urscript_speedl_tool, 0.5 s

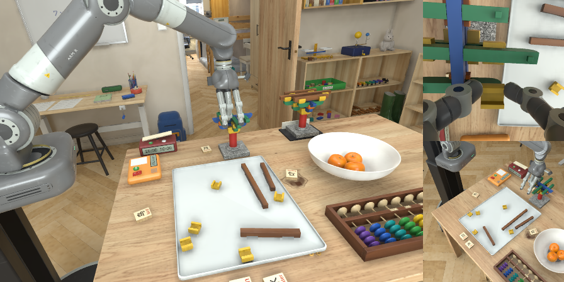R 34 349 921, 1 100 -4, 20 -4 -98, 24, tips 0 -25 175, 30 97 176, 0 22 178, -30 99 175. Base. Camera 552, -3 45 89, 100 7 0

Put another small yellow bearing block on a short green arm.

speedl(in_tool([-0.002, 0.001, 0.006, -0.01, 0.04, 0.02]), a=5)
rq_move(201)
set_thumb([0.000, -0.043, 0.012])
set_index([0.000, 0.000, 0.000])
set_middle([0.000, 0.061, 0.023])
set_ring([0.000, 0.002, 0.000])
set_base([0.000, 0.000, 0.000])
